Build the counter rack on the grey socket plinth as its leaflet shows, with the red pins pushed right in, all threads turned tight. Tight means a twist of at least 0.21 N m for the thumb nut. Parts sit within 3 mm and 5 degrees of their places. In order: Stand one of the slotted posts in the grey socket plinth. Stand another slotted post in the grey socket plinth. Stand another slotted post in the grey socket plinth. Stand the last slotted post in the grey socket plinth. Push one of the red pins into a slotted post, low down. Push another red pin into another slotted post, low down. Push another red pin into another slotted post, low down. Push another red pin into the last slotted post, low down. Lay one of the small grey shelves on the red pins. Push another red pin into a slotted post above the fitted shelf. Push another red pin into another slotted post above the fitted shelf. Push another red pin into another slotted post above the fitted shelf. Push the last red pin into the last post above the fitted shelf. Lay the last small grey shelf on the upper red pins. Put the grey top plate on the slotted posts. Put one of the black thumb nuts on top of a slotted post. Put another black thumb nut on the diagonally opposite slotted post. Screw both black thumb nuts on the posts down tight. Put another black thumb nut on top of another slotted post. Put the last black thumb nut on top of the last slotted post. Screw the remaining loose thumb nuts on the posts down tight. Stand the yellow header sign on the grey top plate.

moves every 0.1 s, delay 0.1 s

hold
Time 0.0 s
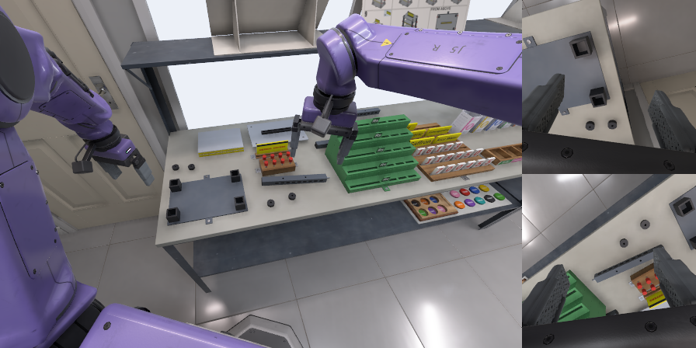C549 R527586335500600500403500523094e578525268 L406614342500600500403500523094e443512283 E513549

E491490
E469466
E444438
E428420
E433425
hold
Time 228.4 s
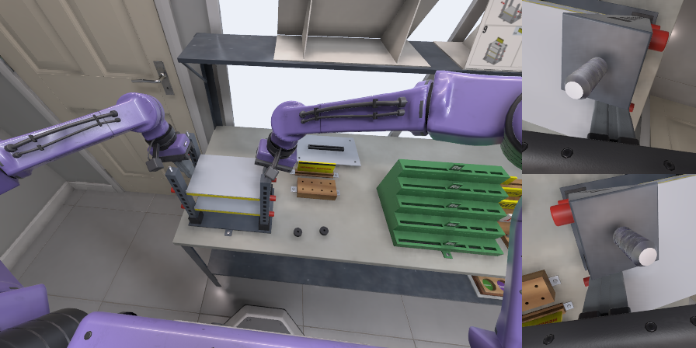C551 R498621339475597504404475510000e567531286 L445621345525597500404525511000e375564283 E506552

hold
R504501500499500501500 L497501501499501499500
R510500501498500501500 L490500503498501499500
R521493500 L479493505
R530484497499499500500 L468484506
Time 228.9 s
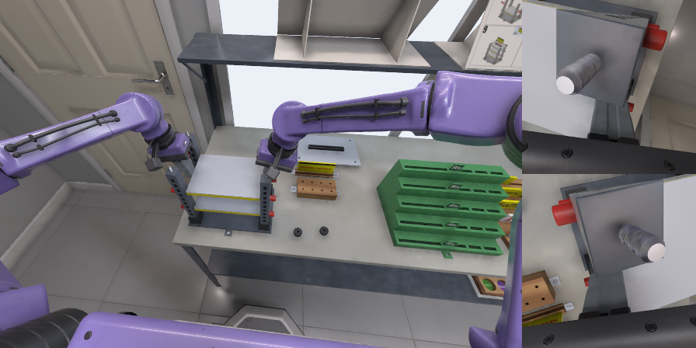C551 R499621339475597504404474510000e568531286 L444621345525597499404525511000e375564282 E506552

R537475488501495500500e535489479 L457477509499500500500
R539471478503490500500e542487472 L449476513
R538471468504485500500e546488467 L444479518
R536472463505481499500e546490463 L444484521
R534474459505479499500 L452488520
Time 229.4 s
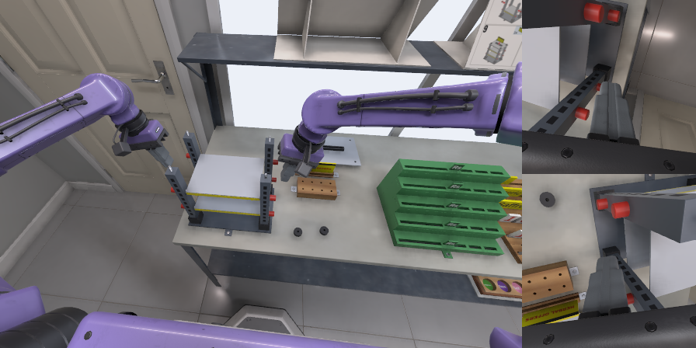C551 R513612334474596503404474501000e582527277 L427614349526597498404526511000e372564278 E506552

R533475458506478499500 L462492516
R533475457506478500500 L477495509
R533475457506478500500
R534475457506478500500
R533475457505478499500e545524458
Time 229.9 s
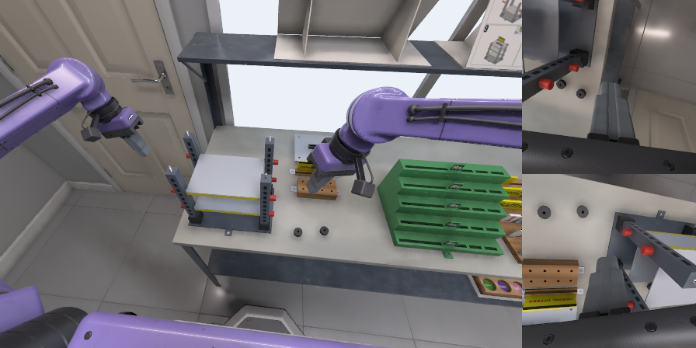C551 R527602317473596504408475471000e601526259 L412610355526597497404526511000e372564277 E506552

R532476458505478499500e546537463
R530477461505479499500e544545469
R527481467505482499500e535544475
R521485475504486499500e525536482
R513491484
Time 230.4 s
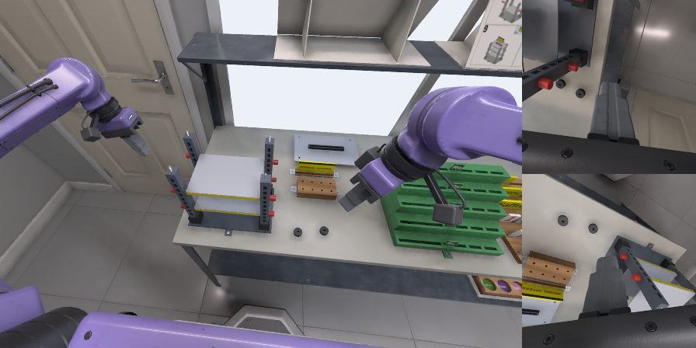C551 R539592300472596504421479443000e619540244 L412610355526597497404526511000e372564277 E506552

hold
hold
hold
hold
R501500500
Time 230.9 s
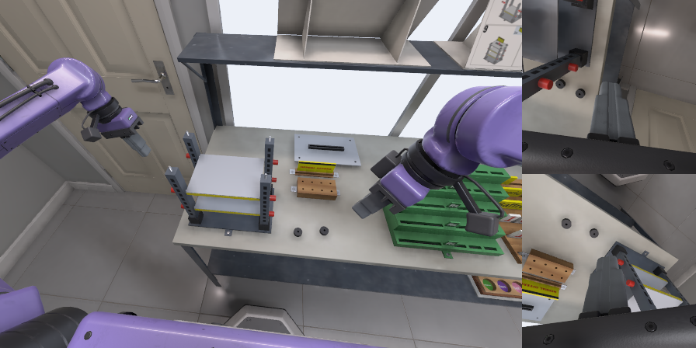C551 R542590296472596504425481437000e622546241 L412610355526597497404526511000e372564277 E506552

hold
B501500500
B508500500
B521500499
B538500499
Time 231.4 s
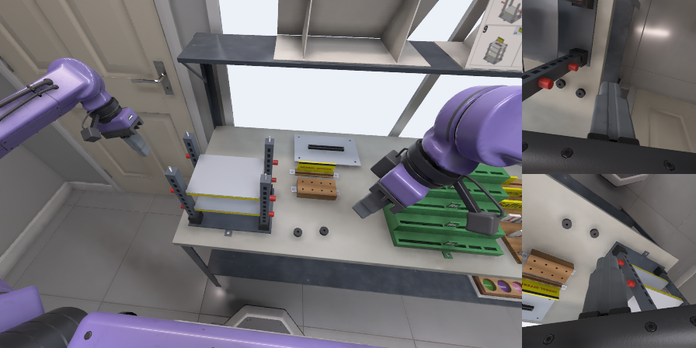C551 R542590297472596504425481437000e622546242 L412610356526597498404526511000e372564278 E506552

B551500499
B559500500
B562500499
B561500499
L500498498 B554500499
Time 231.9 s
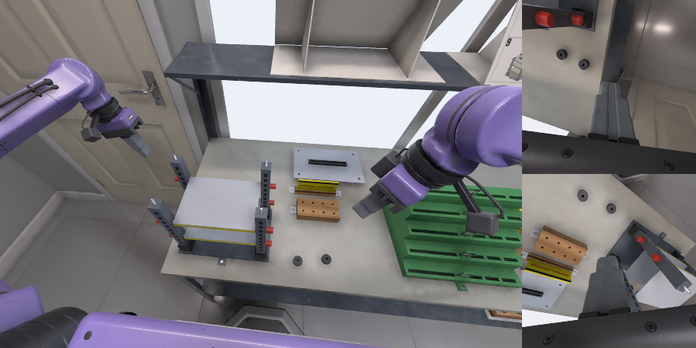C552 R542590296472596504425481437000e622546240 L412611355525597497404526511000e372563276 E506552

B543500499
B528500499
B513500500
hold
hold
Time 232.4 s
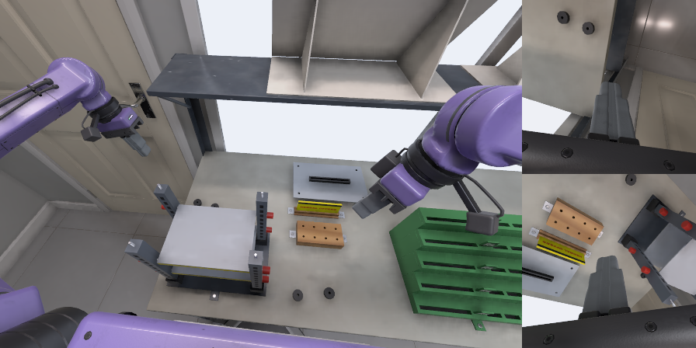C552 R542590296472596503425480437000e622546239 L412611355525597497404526511000e372563276 E506552

hold
hold
hold
hold
hold
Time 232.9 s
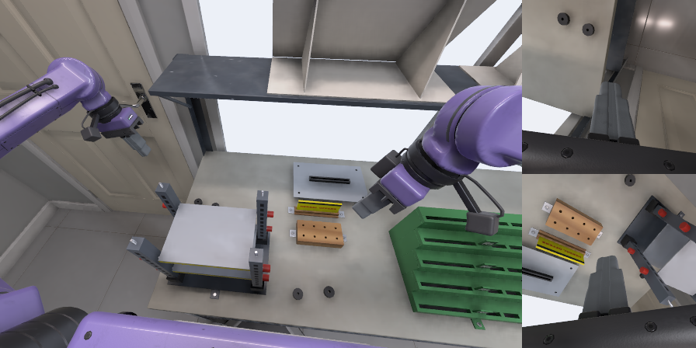C551 R542590296472596504425481437000e622546241 L412610355526597497404526511000e372563277 E506552

hold
hold
hold
R503512511501496499538
R506524522503493499500
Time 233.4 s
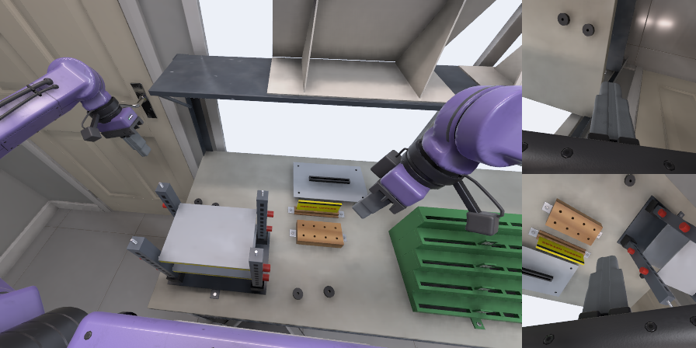C551 R542590296472596504425481437000e622546241 L412610355526597497404526511000e372563277 E506552

R509537535504489499500
R512543544505486499500
R513548548506485499500
R513550548507484499500
R513551546508485499500e496517528
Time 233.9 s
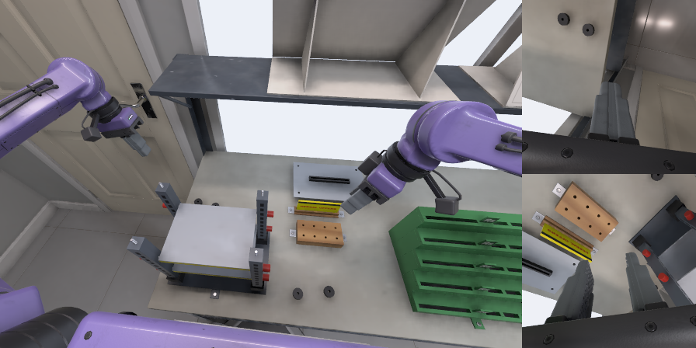C551 R546603310473596504435485426038e621548249 L412610355525597497404526511000e372564277 E506552

R513551545508485499500
R514552546508485500500
R514551547507485501500
R515549548507484501500
R516546550507484501500
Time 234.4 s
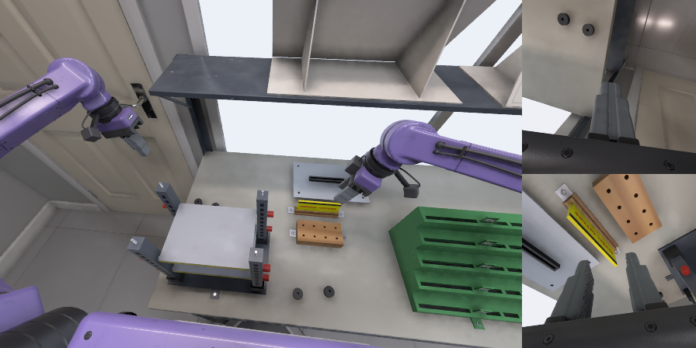C551 R551624329472596507453493412038e619554261 L412610355525597497404526511000e372564277 E506552

R517540554507484501500e485523532
R519534558506483501500e481527535
R520526560505483500500
R520519560503483500500
R517512552501486499500
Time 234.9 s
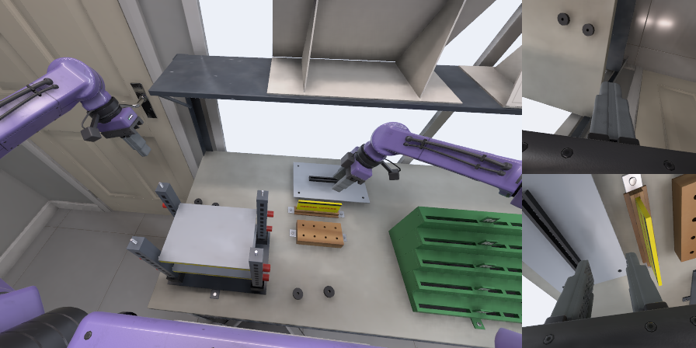C551 R558640351469595507475499403038e612564275 L412610355525597498404526511000e372563277 E506552

R513506541500489499500
R507502525
R504501512501497500500
R501500504501499500500
hold
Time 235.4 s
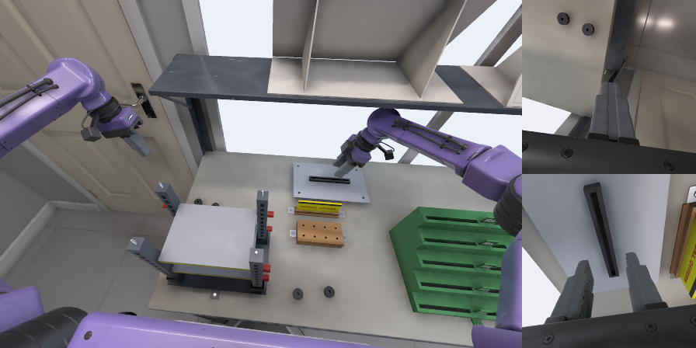C551 R563644366469595502490499401038e601569286 L412610355526597497404526511000e372563277 E506552

hold
hold
R498510501
R496521501
R494532501
